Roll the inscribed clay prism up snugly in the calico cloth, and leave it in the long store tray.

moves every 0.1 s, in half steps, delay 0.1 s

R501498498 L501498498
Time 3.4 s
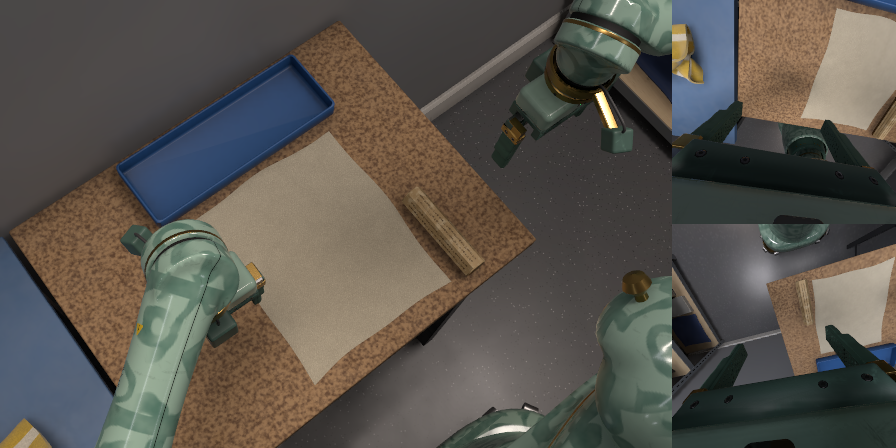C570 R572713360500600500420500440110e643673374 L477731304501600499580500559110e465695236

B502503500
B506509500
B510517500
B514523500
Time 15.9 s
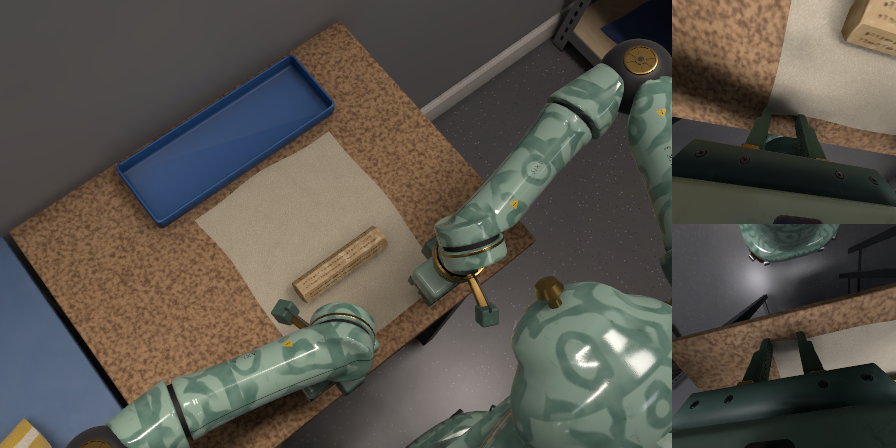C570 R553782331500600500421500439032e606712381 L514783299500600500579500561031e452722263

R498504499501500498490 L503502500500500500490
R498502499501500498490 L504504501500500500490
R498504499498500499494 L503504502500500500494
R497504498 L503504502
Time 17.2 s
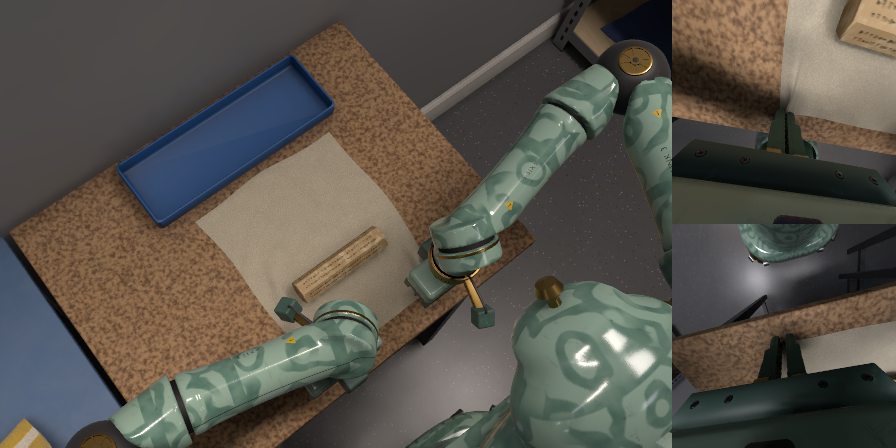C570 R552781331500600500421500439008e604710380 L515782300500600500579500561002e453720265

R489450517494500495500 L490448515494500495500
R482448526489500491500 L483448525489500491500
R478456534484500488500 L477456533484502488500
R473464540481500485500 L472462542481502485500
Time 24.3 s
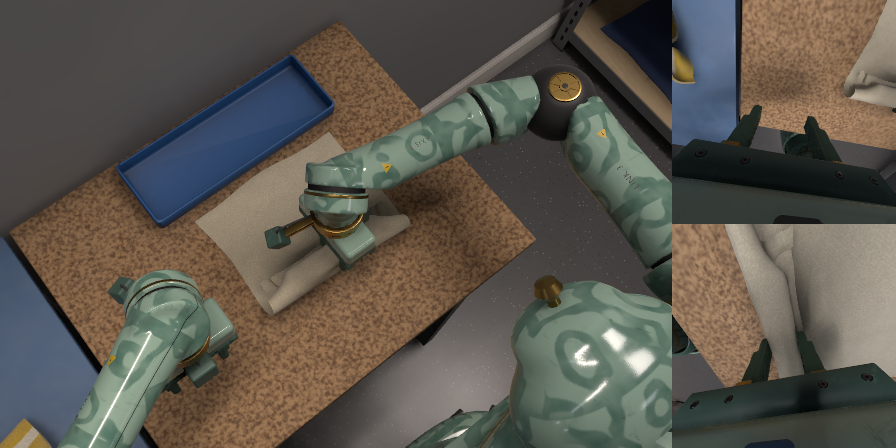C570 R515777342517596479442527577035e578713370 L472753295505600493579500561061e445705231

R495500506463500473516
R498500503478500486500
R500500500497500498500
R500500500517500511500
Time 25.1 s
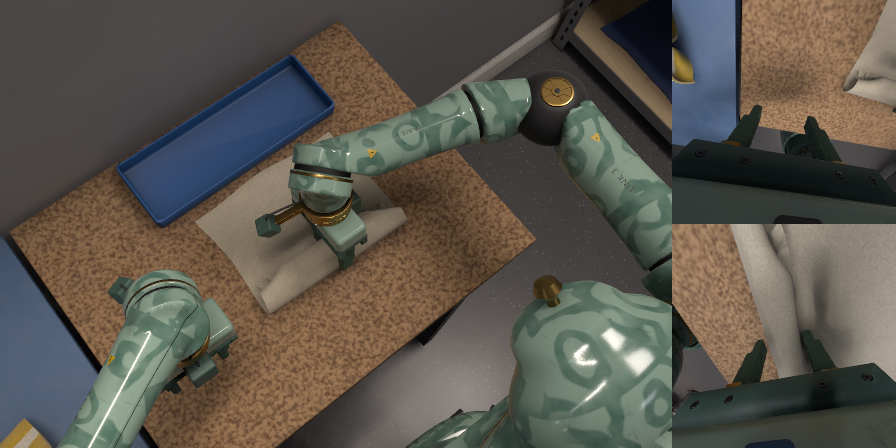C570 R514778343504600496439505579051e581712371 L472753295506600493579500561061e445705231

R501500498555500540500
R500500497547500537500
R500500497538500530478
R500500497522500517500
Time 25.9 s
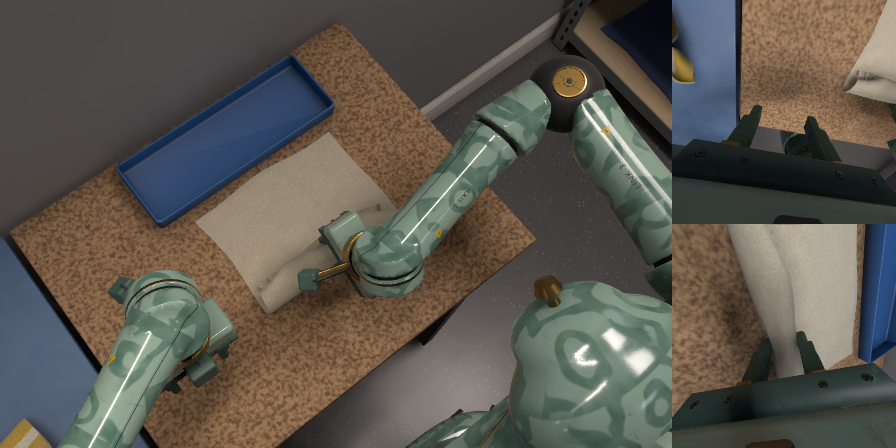C570 R514778343474591533445458572036e581708372 L472753295506600493579500561061e445705231

R498500506470500474500e506518505
R497500510456502465500
R496502512447502458500
R493504512442500457500
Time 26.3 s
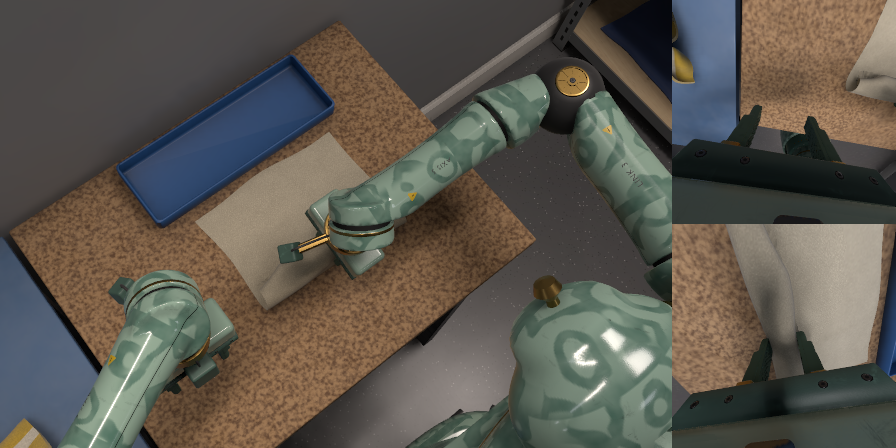C570 R513777345501600500439500580035e581711372 L472753295505600493579500561061e445705231

R493504509442500457500
R494506508450500463500
R495506506459500471500
R499504502477500484500
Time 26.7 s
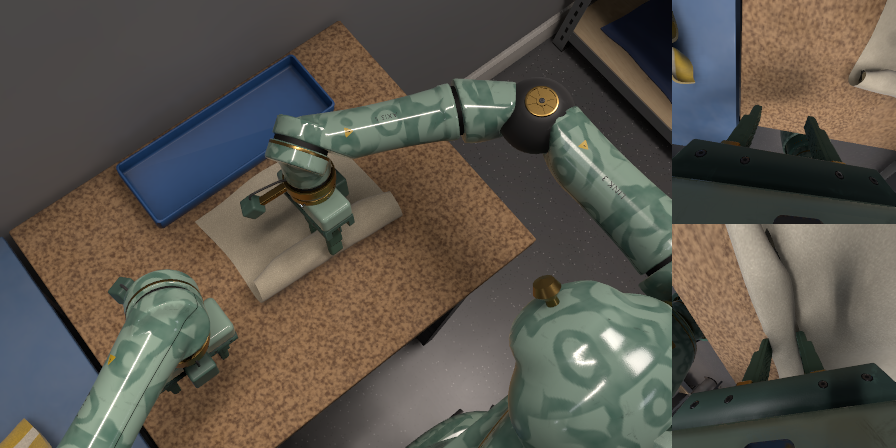C570 R512777347524592470444538573035e571713364 L472753295505600493579500561061e445705232

hold
hold
hold
R500500500500500500500
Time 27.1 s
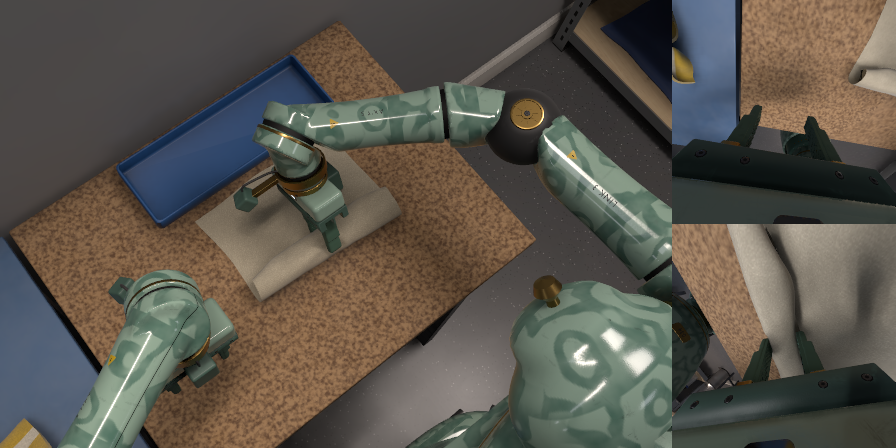C570 R512777347526591467445542572035e570714363 L472753295506600493579500561061e445705231

hold
hold
hold
hold
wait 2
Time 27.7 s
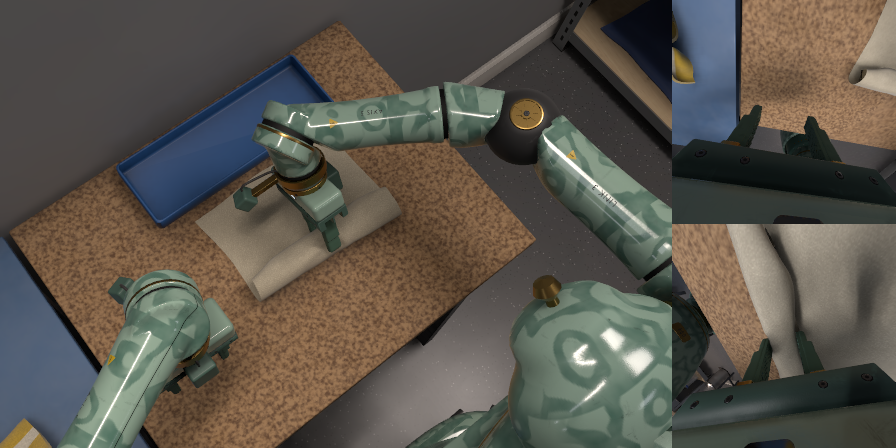C570 R512777347526591467445542572035e569713363 L472753295506600493579500561061e445705231

hold
hold
R501500498500500500517
hold
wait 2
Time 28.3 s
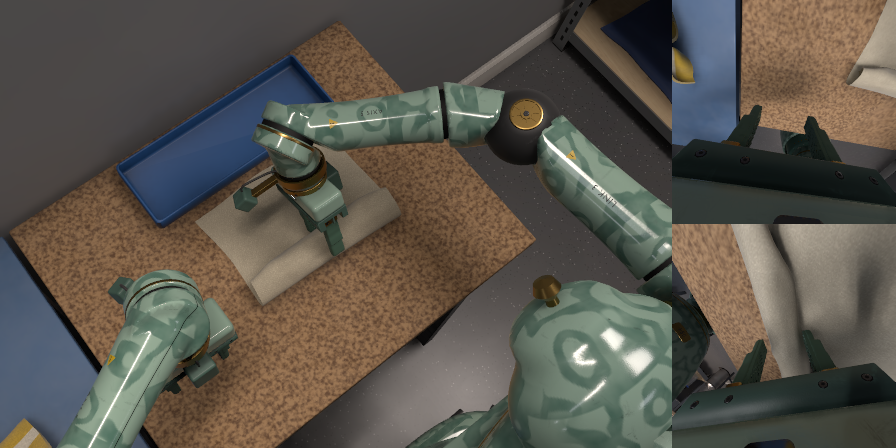C570 R512777347526591467445542572052e569714363 L472753295506600493579500561061e445705231

R500498500508500506500
R500500500522500517500
R501502498536500528500
R501500498547500537500
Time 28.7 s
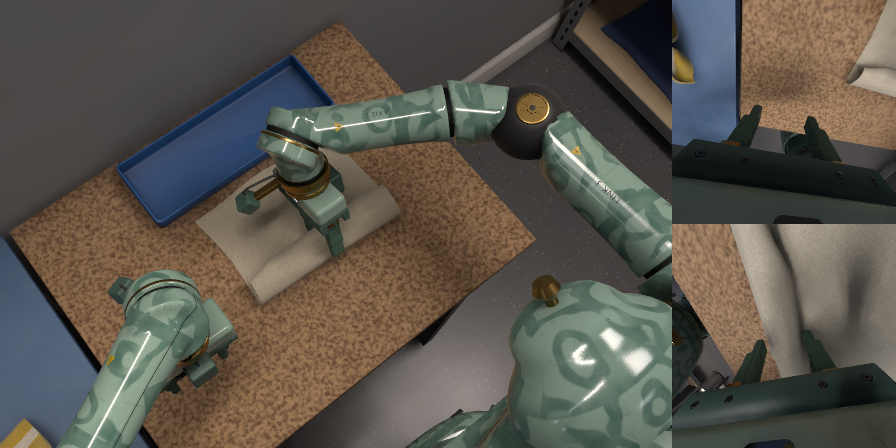C570 R512777347518596478442529576052e575712368 L472753295506600493579500561061e445705231

R500498497553500542500
R500498497556500542500
R501500496552500538500
R501500496544500535500e503490502
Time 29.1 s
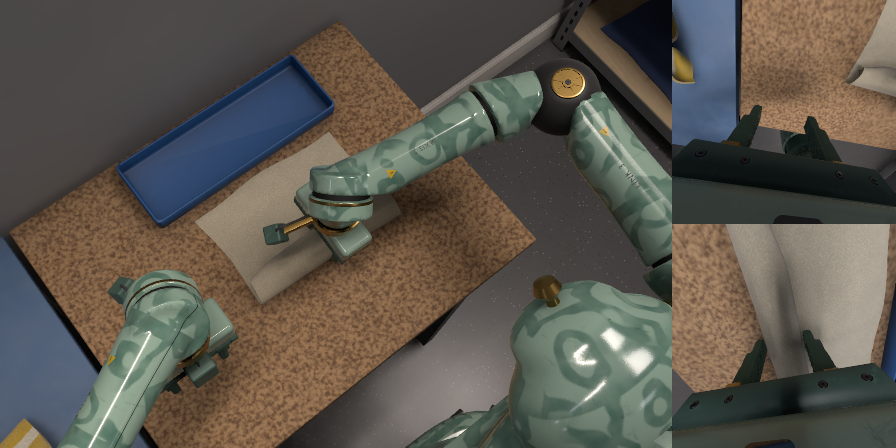C570 R512778347488598517440479578052e581707372 L472753295506600493579500561061e445705231

R501500498530500523478
R500500500514500511500
hold
hold
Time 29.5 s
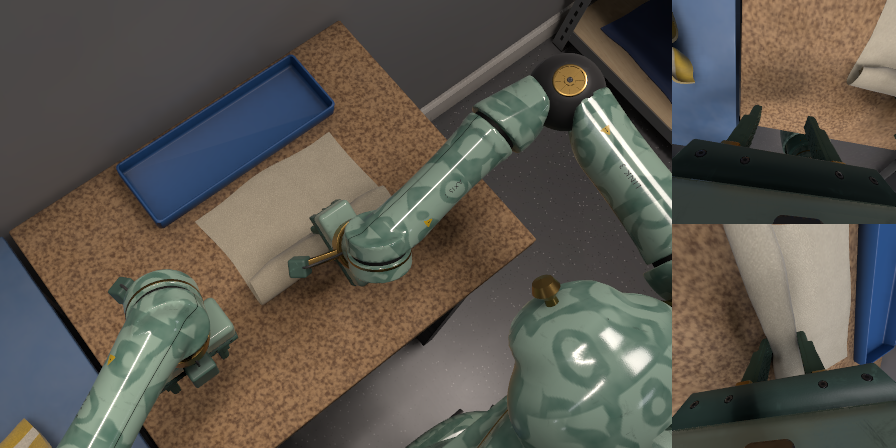C570 R512778347474590534445457572036e581707371 L472753295506600493579500561061e445706232

R500502500491500493492
R498500503476500481500
R495500509462500470500
R494500511451500462500
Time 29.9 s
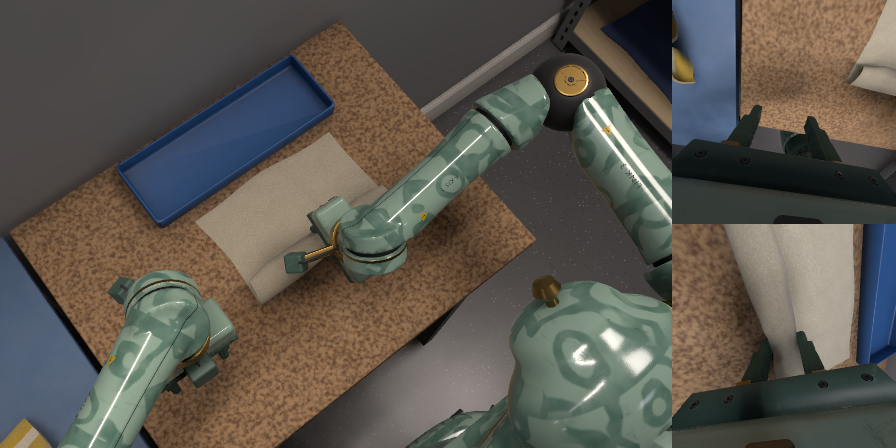C570 R511777347483596524442471576035e581708372 L472753295506600493579500561061e445706231

R493498512445500460504
R493500512444500458500
R493500509448502462500
R494500508456502468500
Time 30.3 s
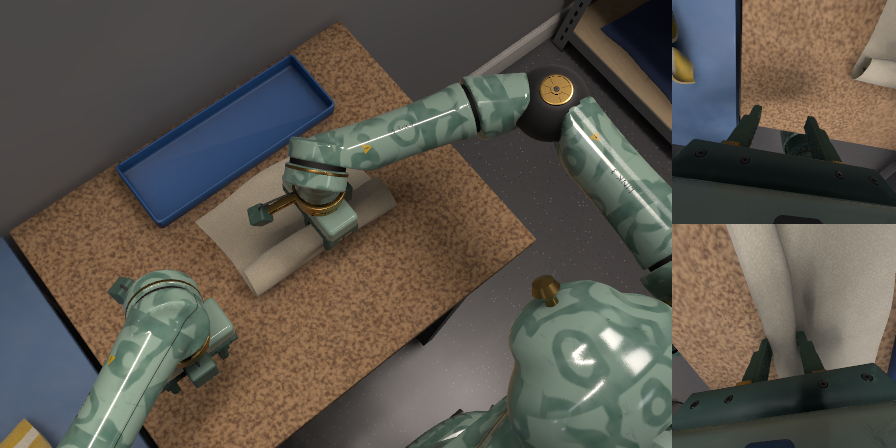C570 R509777350517596479442527577035e572711366 L472753295505600493579500561061e445706232

R496500505470500479517
R498498503486500492500
hold
R502500501
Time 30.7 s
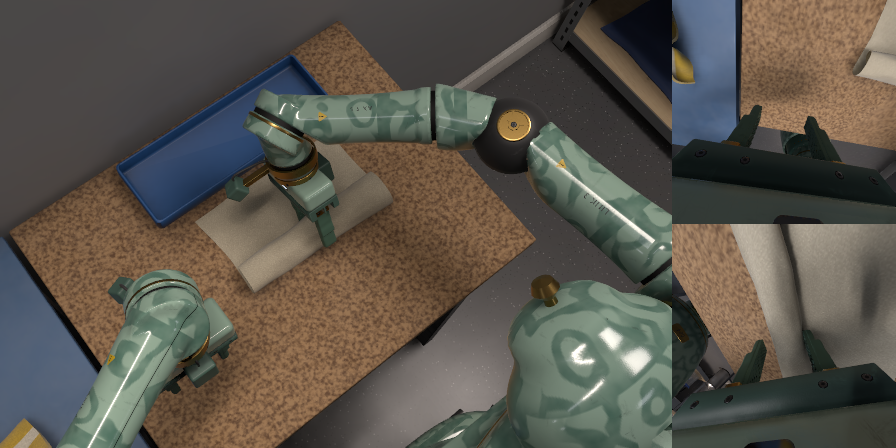C570 R509777350526590465445543572052e566713360 L472753295505600493579500561061e445705232

R502500501511500506500
R500500500525500517500
R500498500541498529500
R501496498550498537500e559482544
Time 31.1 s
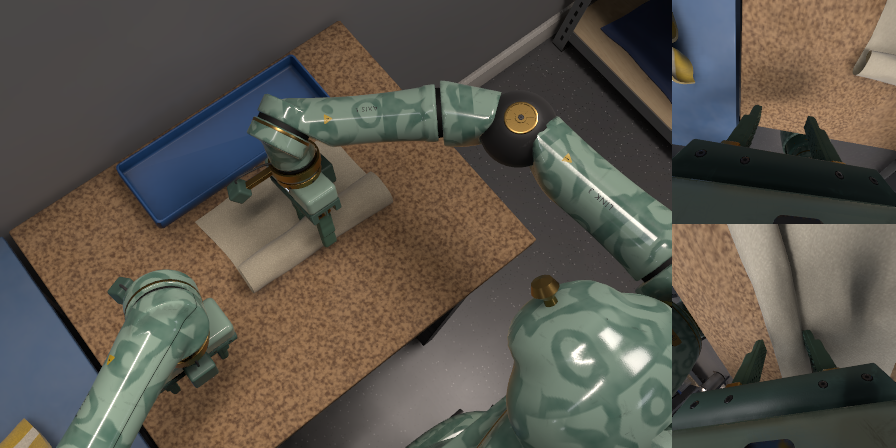C570 R509778351515597482441524577052e572710366 L472753295506600493579500561061e445706231

R501496498553500542500
R500500497555500543500
R501500496550500540500
R501502496544500535500
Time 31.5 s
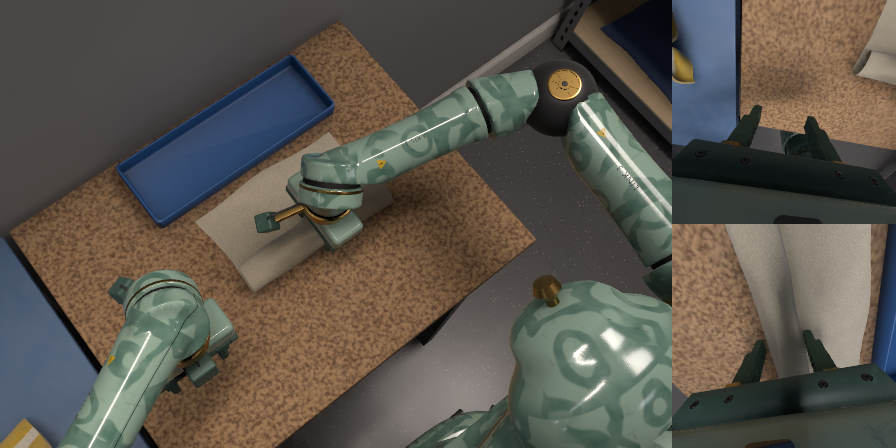C570 R509778350488598517440479578052e581707371 L472753295506600493579500561061e445705231

R501500498530500523478
R501500498513500510500
R500500500503500502500
hold
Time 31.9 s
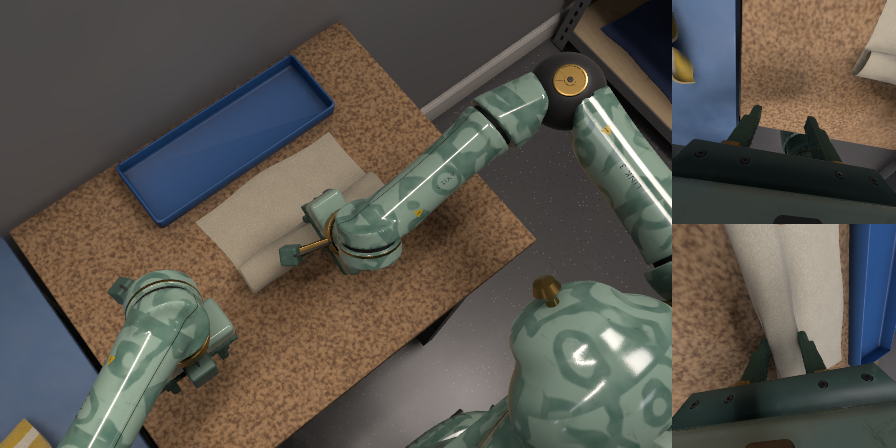C570 R509778350474591534445458572035e581705371 L472753295506600493579500561061e445705231

R500500500493500492500
R499498504476500481493
R495498509462500470504
R494498511451500462500
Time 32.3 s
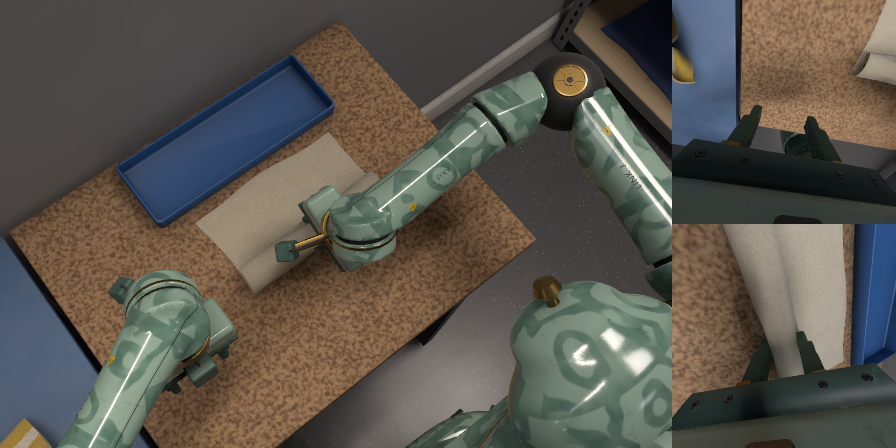C570 R508777351483596523442471576035e580706371 L472753295506600493579500561061e445705231

R493500509445500460500
R491500511447502461500
R494500511452502465500
R497502508459500471500
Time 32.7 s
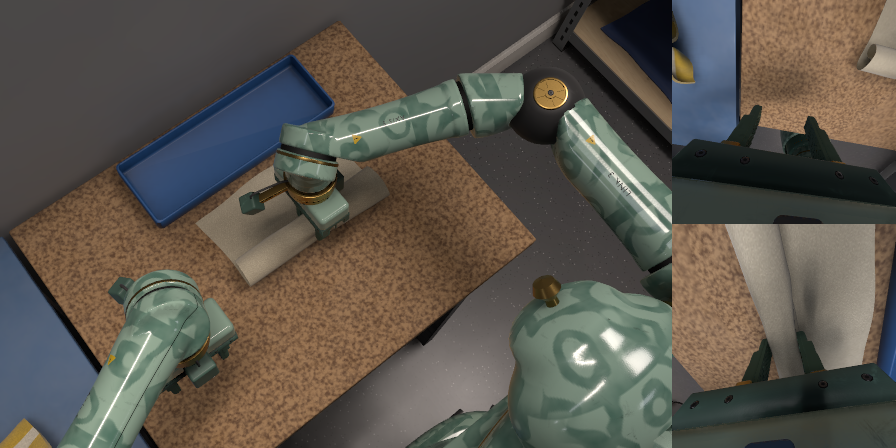C570 R506777353513598485441520578035e570710364 L472753295505600493579500561061e445705232

R496502505470500477500
R497500500484500488500
hold
R502500501
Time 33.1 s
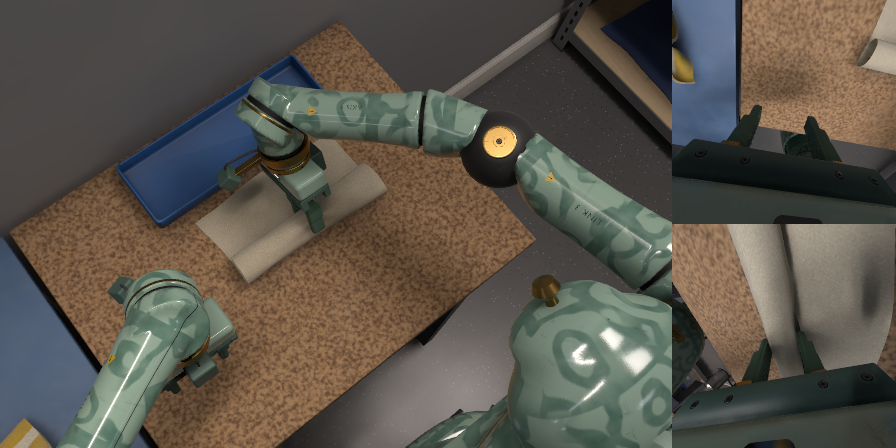C570 R506777354526591466445542572035e561714355 L472753295506600493579500561061e445705232

hold
hold
R502500501500500500517
hold
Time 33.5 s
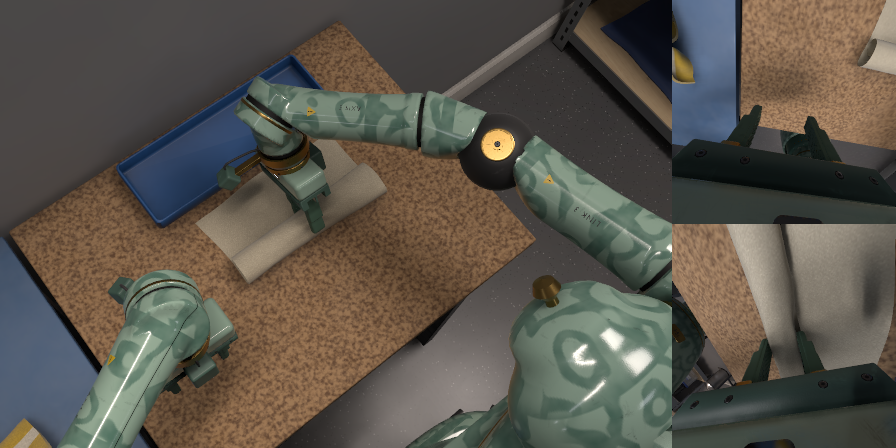C570 R506777354526591466445542572041e561714355 L472753295506600493579500561061e445705231

R501498498
R501498498
R502498501504500501500
R502500501517500511500
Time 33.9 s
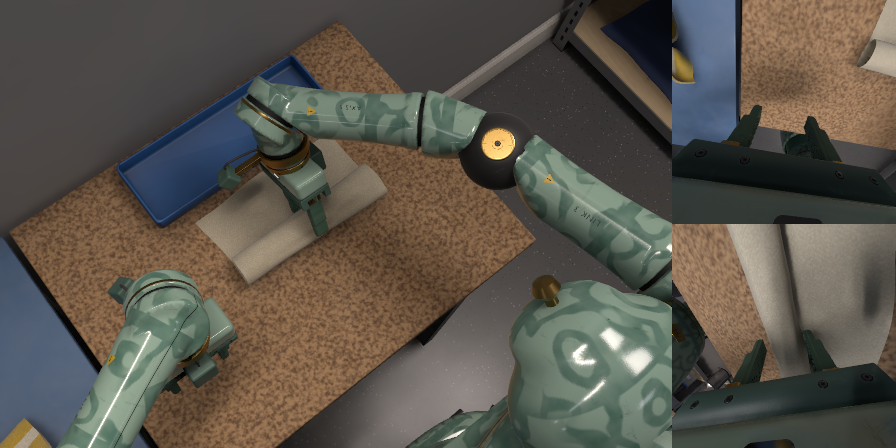C570 R506778354526591467445542572052e562714355 L472753295506600493579500561061e445705231

R501498498531500522500
R501496498544500535500e572474564
R501496498552498541500
R500498497555498543500
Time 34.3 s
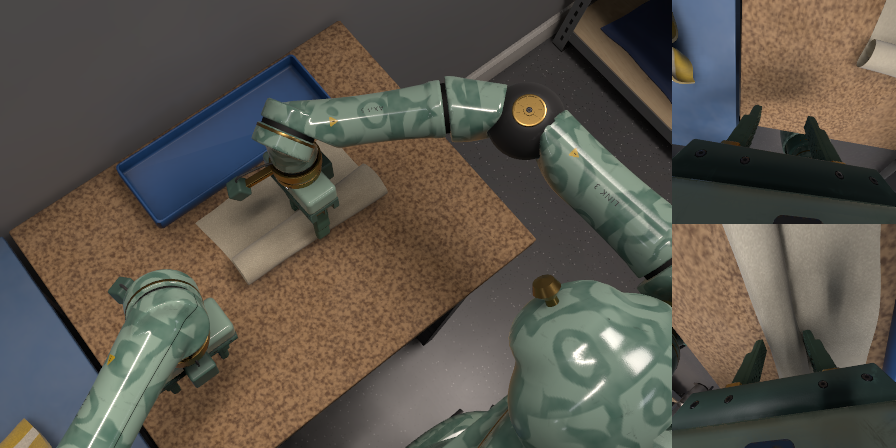C570 R506777355504600497439505579052e575708368 L472753295506600493579500561061e445705231

R499500494553500542500
R499500494546500536500
R501502496536500528478
R501502498522500517500
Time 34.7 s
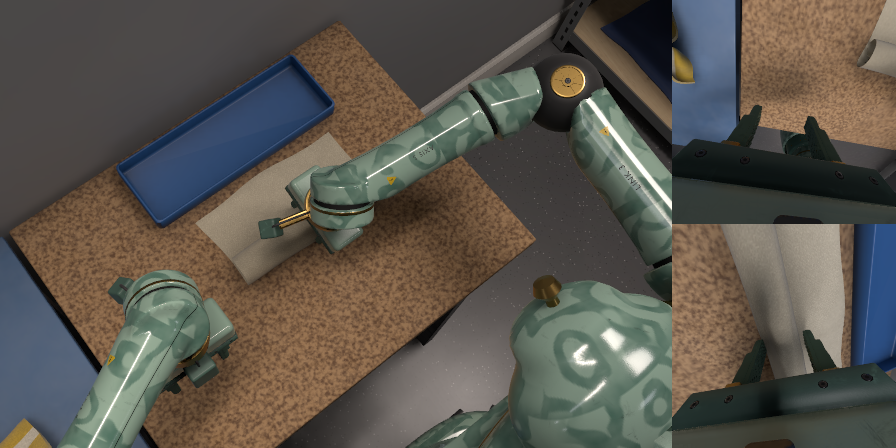C570 R506778354479594528443465574052e580704370 L472753295506600493579500561061e445705231

R501500498
hold
R501500498497500498500
R503498500484500488492
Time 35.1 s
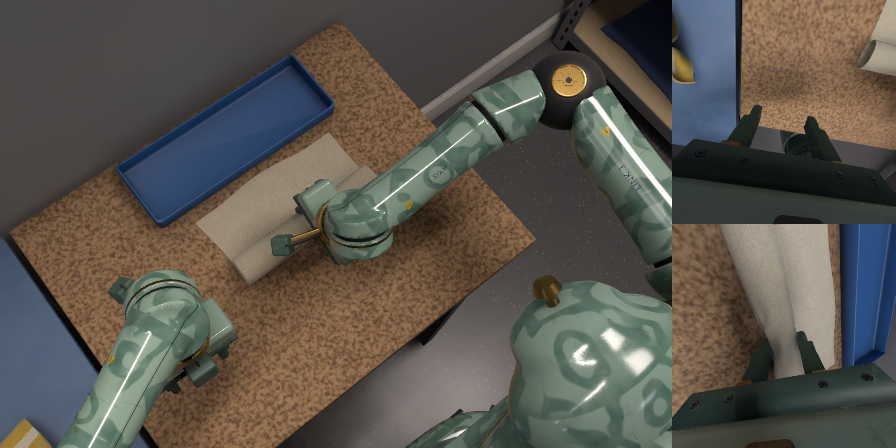C570 R506778354474591534445458572036e580704370 L472753295506600493579500561061e445705231

R502498501470500477500
R500498503456502465500
R502498501448502459500
R501500498445500460500
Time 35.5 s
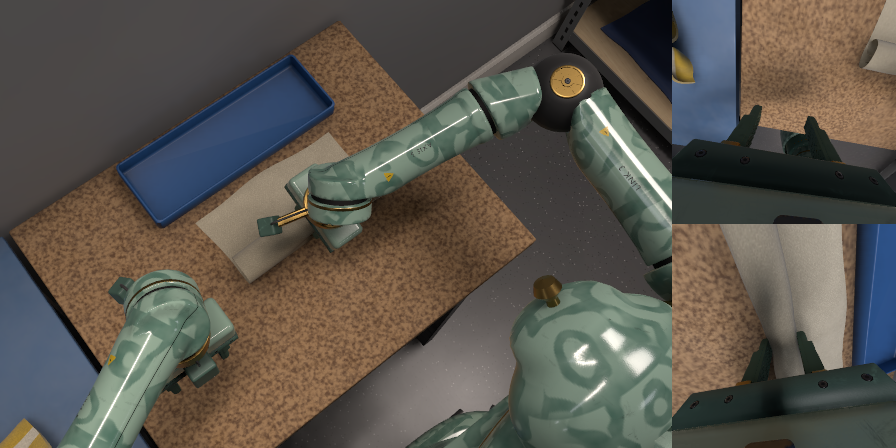C570 R506777354494599510440489579036e577706369 L472753295505600493579500561061e445705231

R501500498447500461500
R501502498453500466500
R501502498462500470516
R500500497480500484500
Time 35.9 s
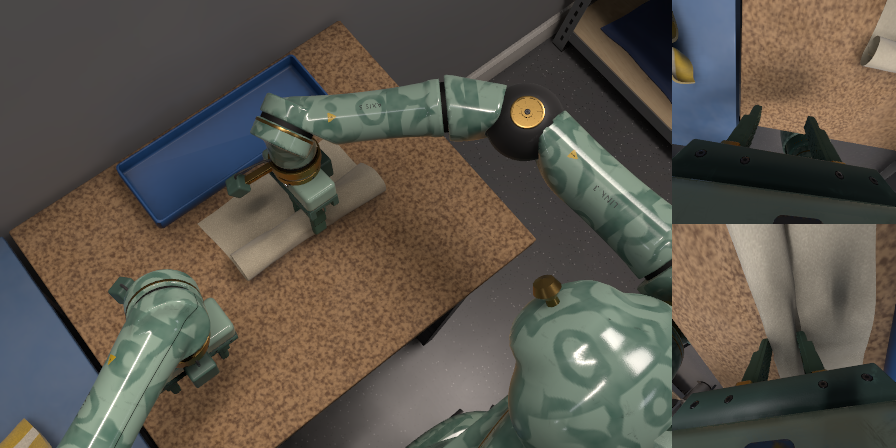C570 R506777354524592469444539573052e563712357 L472753295505600493579500561061e445705232

R498498499494500495500
hold
R502500501504500501500
R502502501515500510500
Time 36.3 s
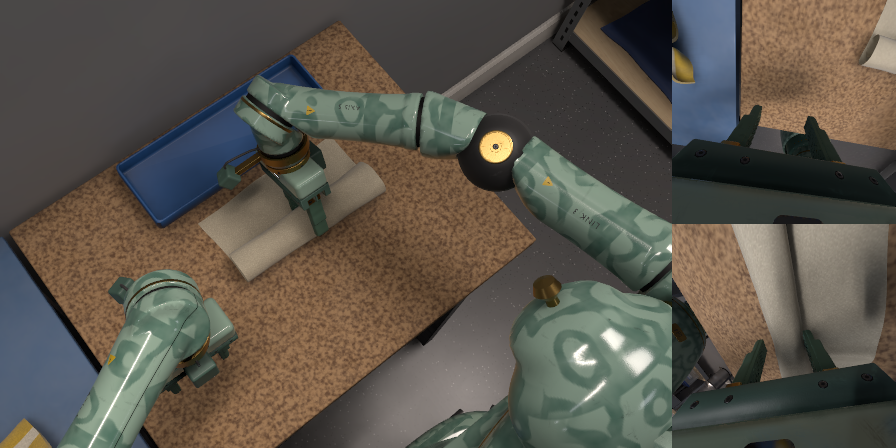C570 R506778354526591467445542572052e561713355 L472753295506600493579500561061e445705231

R502500501530500521500
R503496500541500532500e569470564
R501494498550498540500
R500498497555498543500
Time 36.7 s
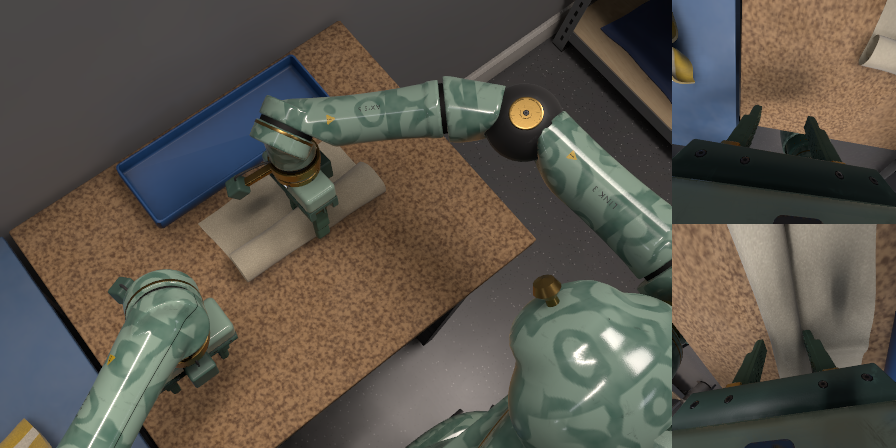C570 R506778355505600495439508579052e574707367 L472753295506600493579500561061e445705231

R499500494553500542500
R501502496547500537500
R501500496539500531478
R500500497525500520500
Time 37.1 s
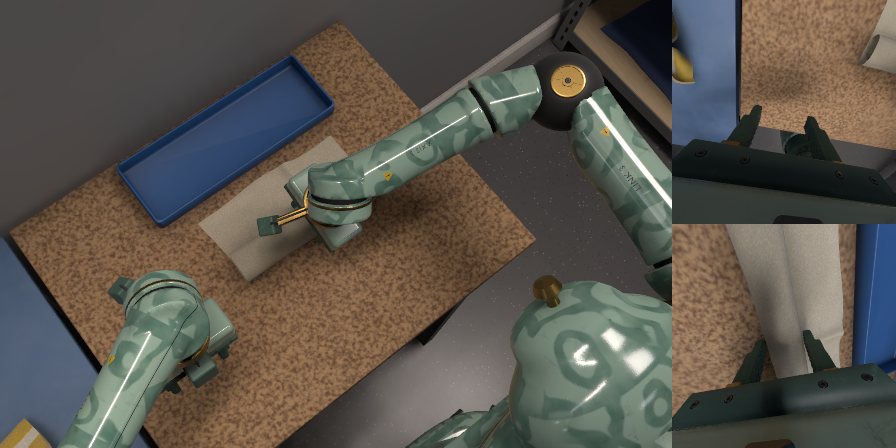C570 R506778354480594526442467575052e580702370 L472753295506600493579500561061e445705231

hold
hold
hold
R503502500487500490492
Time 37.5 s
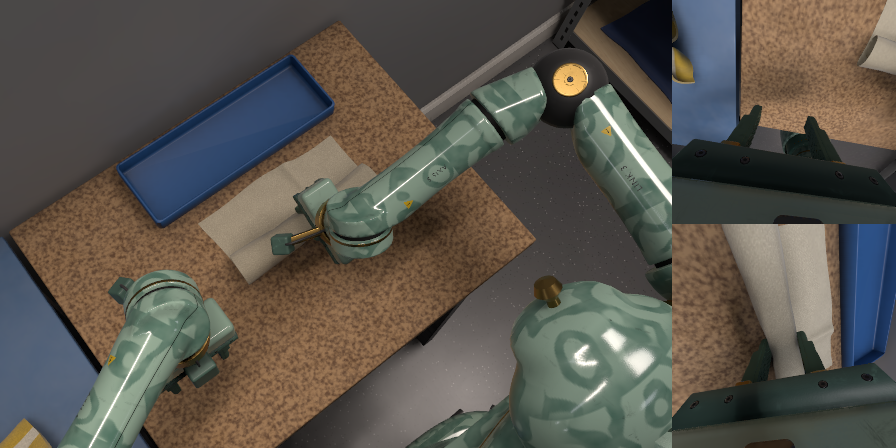C570 R506778354474591534445458572036e579701370 L472753295506600493579500561061e445705231

R503500500472500478500
R502500501458502467500
R502500501448502459500
R501502498444500458500
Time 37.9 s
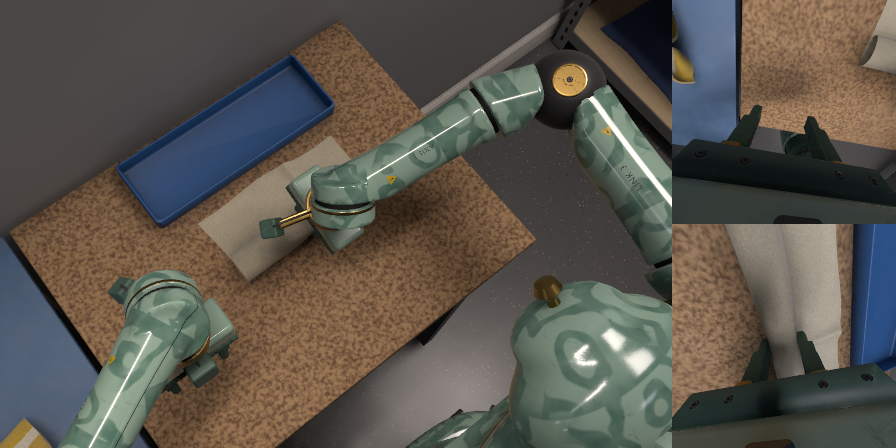C570 R506777355492599512440485579036e577704368 L472753295505600493579500561061e445705231

R501502498444500458500
R502502497450500463500
R501504496458500469500
R499502494472500481500
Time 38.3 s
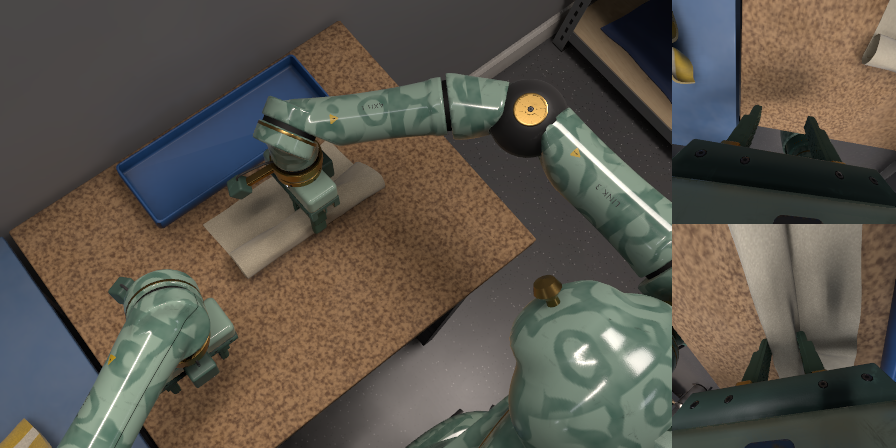C570 R506777355523593471443537574036e564711358 L472753295505600493579500561061e445705231

R499500494
hold
hold
R500500497500500500516
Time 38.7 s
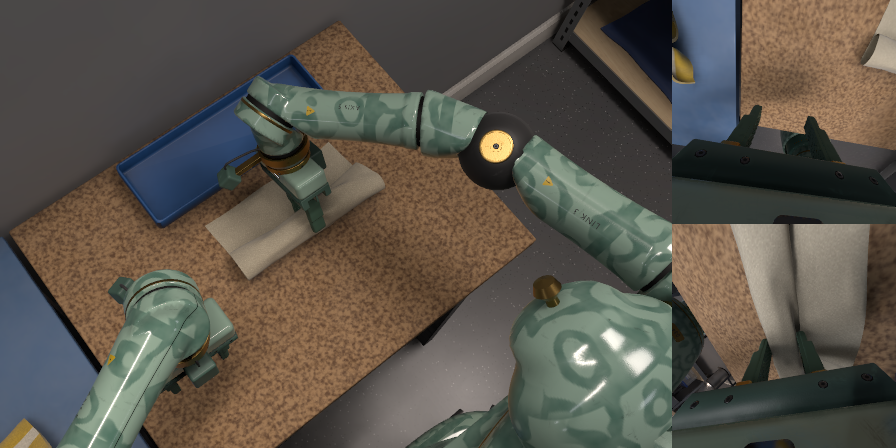C570 R506777354526591467445542572036e561713354 L472753295506600493579500561061e445705231

hold
hold
hold
hold
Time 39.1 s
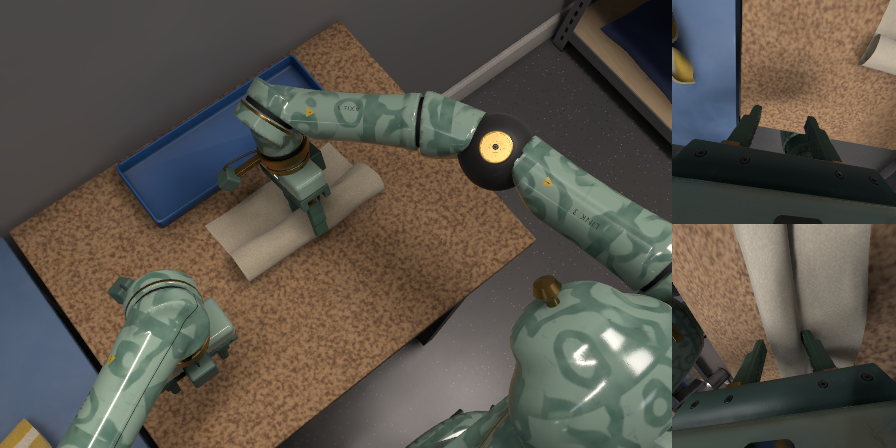C570 R506778354526591467445542572052e561713354 L472753295506600493579500561061e445705231

R502498501509500507500
R502498501524500519500
R502498501539500528500e570464563
R501496498550500537500
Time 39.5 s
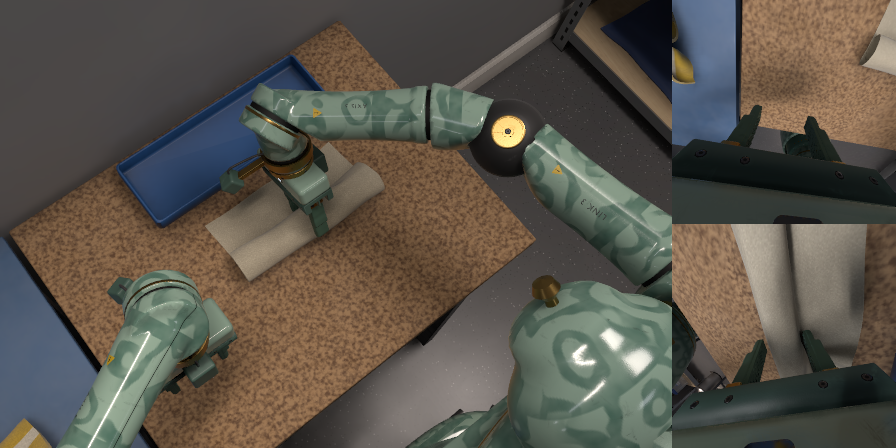C570 R506778354518596478442528576052e569708363 L472753295506600493579500561061e445705231

R500496497555500543500
R501498496555500543500
R502502494549500538500
R501502496541500532478e509488505
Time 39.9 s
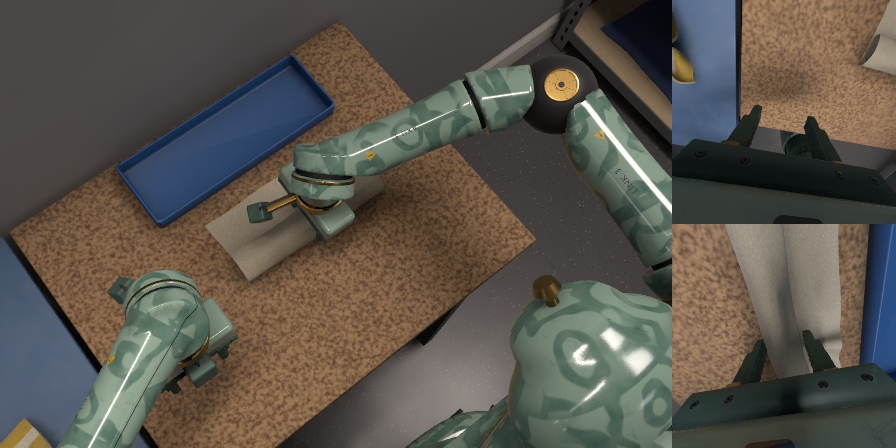C570 R506778355487598518440478577052e578701369 L472753295506600493579500561061e445705231

R500500497528500522500
R500500497513500510500
hold
hold
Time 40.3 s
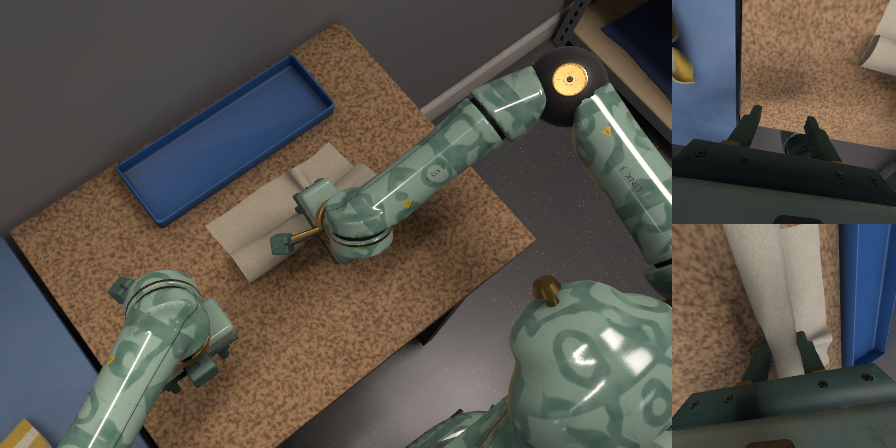C570 R506778354474590534445457572036e579700369 L472753295506600493579500561061e445705232

R503502500489500491492
R503500500475500480500
R502500501461502469500
R502500501450502460500
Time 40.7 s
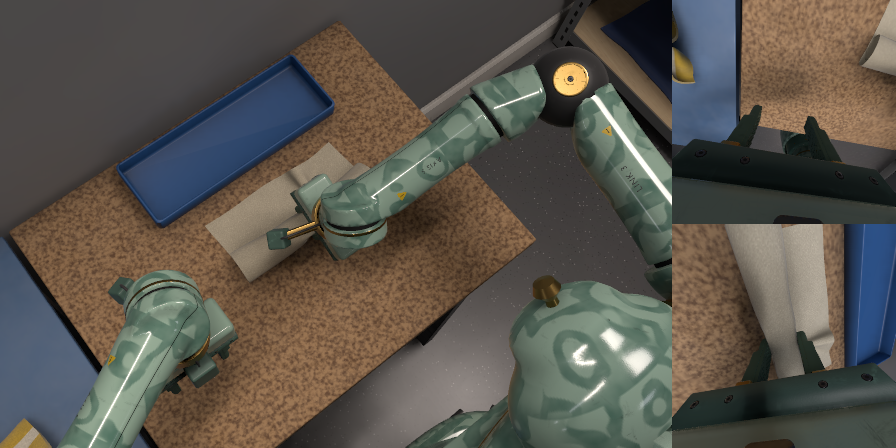C570 R506777354483596523442471576036e578701369 L472753295506600493579500561061e445705231

R500500500444500458500
R501500498444500458500
R501502498450500463500
R501502498456502468500
